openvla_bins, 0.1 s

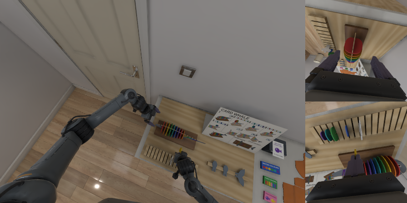R 182 358 796, 9 16 98, -93 -33 14, 3. L 19 119 843, 49 52 70, 38 -85 37, 94. Base. Camera 1041, 0 -39 -92

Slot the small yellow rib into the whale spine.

134 112 126 128 128 128 0 128 128 128 128 128 128 255 128 128 128
